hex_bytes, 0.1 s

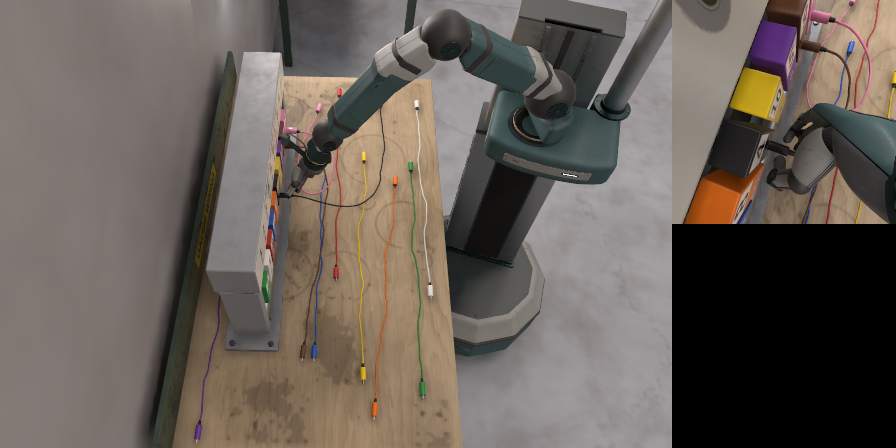R -130 1229 872, -52 62 -58, 8 71 69, 14, tips 17 27 107, 18 68 108, 6 45 69. Base. Camera 1340, 0 84 54, 100 0 0

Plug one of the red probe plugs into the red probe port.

7F27F778F81080A7EADC1800800800800800800800800800800800800
